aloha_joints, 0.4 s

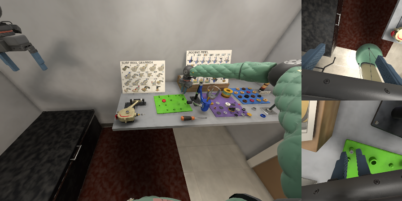R joints 94 45 -114 81 -83 70 -88, 885 -363 850, 0 0 -100, -84 -54 0, 19. L joints 128 76 -106 113 106 -105 37, 603 498 1233, 0 0 -100, 0 -100 0, 110. Torso joints 655. Base. Head -4 41. Camera 129 -5 1425, 75 -5 -66, -7 -100 0
[2.229, 1.331, -1.857, 1.967, 1.854, -1.841, 0.653, 1.00, 1.647, 0.779, -1.991, 1.409, -1.447, 1.216, -1.540, 0.18, 0.655, 0.000, 0.000, 0.000, -0.070, 0.724]

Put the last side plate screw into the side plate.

[2.228, 1.330, -1.857, 1.966, 1.854, -1.841, 0.653, 1.00, 1.638, 0.776, -1.992, 1.405, -1.451, 1.211, -1.535, 0.18, 0.655, 0.000, 0.000, 0.000, -0.069, 0.724]
